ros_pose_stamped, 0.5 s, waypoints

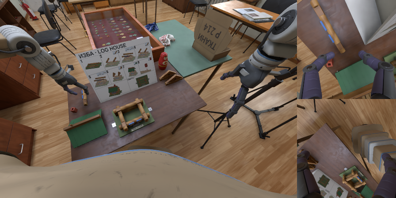R 338 -267 256, 0 0 -100, -99 17 0, 126, tips 0 -90 136, 0 88 138. L 402 428 100, 5 -8 -100, 7 -99 8, 55, tips 0 36 146, 0 -36 146. Base. Head 5 57. Camera 89 7 577, 54 5 -84, 9 -100 0
right_pose: {position: {x: 0.3381, y: -0.2666, z: 0.2556}, orientation: {x: -0.644, y: 0.765, z: 0.002, w: 0.001}}
right_gripper: {position: 0.1261}
right_thumb: {thumb_x: 0.0000, thumb_y: -0.0895, thumb_z: 0.1364}
right_index: {index_x: 0.0000, index_y: 0.0883, index_z: 0.1377}
left_pose: {position: {x: 0.4020, y: 0.4280, z: 0.0997}, orientation: {x: 0.998, y: 0.034, z: 0.024, w: 0.039}}
left_gripper: {position: 0.0550}
left_thumb: {thumb_x: 0.0000, thumb_y: 0.0360, thumb_z: 0.1455}
left_index: {index_x: 0.0000, index_y: -0.0356, index_z: 0.1462}
base: {forward: 0.0000, left: 0.0000, turn_left: 0.000}
head: {pan: 0.088, tilt: 0.995}

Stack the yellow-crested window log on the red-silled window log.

right_pose: {position: {x: 0.3391, y: -0.2672, z: 0.2555}, orientation: {x: -0.644, y: 0.765, z: 0.003, w: 0.001}}
right_thumb: {thumb_x: 0.0000, thumb_y: -0.0894, thumb_z: 0.1364}
right_index: {index_x: 0.0000, index_y: 0.0882, index_z: 0.1378}
left_pose: {position: {x: 0.4495, y: 0.4772, z: 0.0521}, orientation: {x: 0.970, y: 0.242, z: 0.001, w: 0.001}}
left_gripper: {position: 0.0555}
left_thumb: {thumb_x: 0.0000, thumb_y: 0.0362, thumb_z: 0.1456}
left_index: {index_x: 0.0000, index_y: -0.0359, index_z: 0.1463}
